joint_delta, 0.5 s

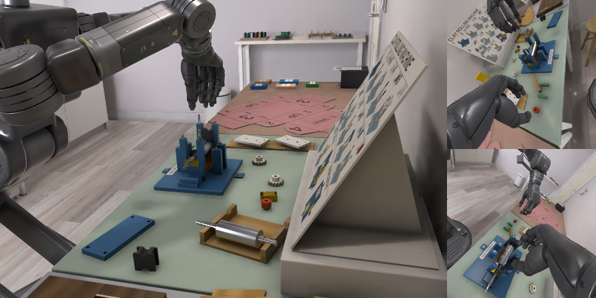R joints 91 30 -69 85 113 -79 -39, 488 -35 189, -10 5 -99, -10 99 6, 33, tips 15 23 124, 21 71 125, 4 71 125, -13 72 122, -28 74 109. L joints 106 74 -100 125 91 -51 1, 421 224 122, 0 0 -100, -65 76 0, 39, tips 15 -20 124, 24 -73 125, 6 -74 125, -10 -40 66, -22 -39 59. Torso joints 204. Base. Camera 805 -880 402, -27 90 -34, 96 27 -5

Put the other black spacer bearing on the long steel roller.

R442636528513517458367500t500500500i500500500m500500500l500500500 L500501500500500500499500t500500500m500500500r500500500l500501499 B500500500
